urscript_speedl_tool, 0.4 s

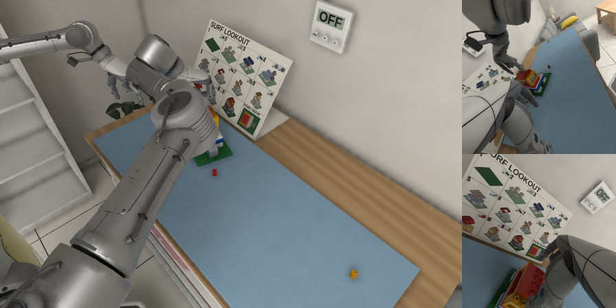R -101 615 813, 5 100 -4, 91 -3 41, 52, tips 11 5 133, 17 98 135, 7 47 80, -11 44 71. L -346 639 859, 0 100 0, -95 0 30, 52, tips 11 -4 134, 16 -97 135, 7 -47 80, -11 -43 71. Base. Camera 1585, 0 73 69, 100 0 0

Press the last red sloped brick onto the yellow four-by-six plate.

speedl(in_tool([-0.002, -0.001, -0.016, 0.05, 0.12, -0.05]), a=5) # right
rq_move(185) # right
set_thumb([0.006, 0.036, 0.003]) # right
set_index([-0.001, -0.037, 0.000]) # right
set_middle([0.000, 0.000, 0.000]) # right
set_ring([0.000, 0.000, 0.000]) # right
speedl(in_tool([0.000, 0.000, 0.000, 0.00, 0.00, 0.00]), a=5) # left
rq_move(128) # left
set_thumb([0.000, 0.000, 0.000]) # left
set_index([0.000, 0.000, 0.000]) # left
set_middle([0.000, 0.000, 0.000]) # left
set_ring([0.000, 0.000, 0.000]) # left
set_base([0.000, 0.000, 0.000])
